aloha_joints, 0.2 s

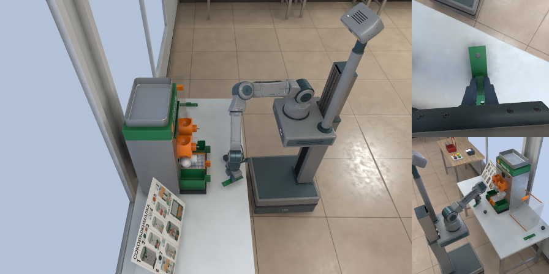R joints -9 72 45 93 112 -47 61, 477 347 44, 0 0 -100, -42 91 0, 13. Torso joints 598. Base. Camera 661 1308 1547, -2 -65 -76, -100 4 -1
[-0.163, 1.262, 0.783, 1.615, 1.955, -0.812, 1.064, 0.12, 0.598, 0.000, 0.000, 0.000]

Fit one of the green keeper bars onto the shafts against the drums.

[-0.190, 1.218, 0.751, 1.650, 1.910, -0.784, 1.162, 0.00, 0.598, 0.000, 0.000, 0.000]
